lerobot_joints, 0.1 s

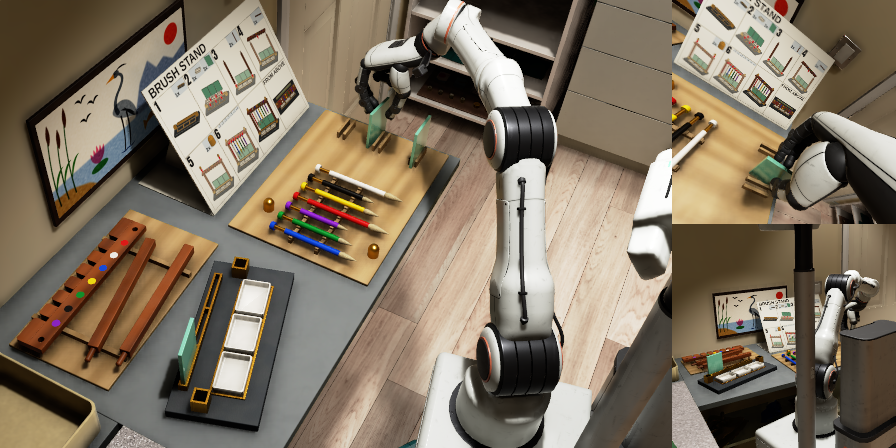R joints 68 33 70 16 66 -82, 429 -611 1005, 0 1 -100, 95 -31 -1, 26, tips 21 42 176, 33 89 178, 9 90 178, -14 57 94, -30 55 84. Torso joints 461. Base. Camera 221 838 2159, 13 -67 -73, -96 -26 7
{"j1.pos": 68.2, "j2.pos": 33.5, "j3.pos": 69.9, "j4.pos": 15.7, "j5.pos": 66.2, "j6.pos": -82.3, "grip.pos": 19, "thumb_x.pos": 21.2, "thumb_y.pos": 41.9, "thumb_z.pos": 176.5, "index_x.pos": 33.3, "index_y.pos": 89.3, "index_z.pos": 178.1, "middle_x.pos": 8.8, "middle_y.pos": 89.6, "middle_z.pos": 177.8, "ring_x.pos": -13.9, "ring_y.pos": 56.7, "ring_z.pos": 93.8, "little_x.pos": -30.0, "little_y.pos": 55.4, "little_z.pos": 84.3, "t1.pos": 461.3, "forward.pos": 0.0, "left.pos": 0.0, "turn_left.pos": 0.0}

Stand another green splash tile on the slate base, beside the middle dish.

{"j1.pos": 68.2, "j2.pos": 33.1, "j3.pos": 70.8, "j4.pos": 16.4, "j5.pos": 65.0, "j6.pos": -82.2, "grip.pos": 17, "thumb_x.pos": 21.2, "thumb_y.pos": 44.9, "thumb_z.pos": 176.5, "index_x.pos": 33.3, "index_y.pos": 87.6, "index_z.pos": 178.1, "middle_x.pos": 8.8, "middle_y.pos": 88.2, "middle_z.pos": 177.9, "ring_x.pos": -13.9, "ring_y.pos": 56.7, "ring_z.pos": 93.8, "little_x.pos": -30.5, "little_y.pos": 55.3, "little_z.pos": 84.5, "t1.pos": 461.3, "forward.pos": -0.1, "left.pos": 0.0, "turn_left.pos": 0.0}
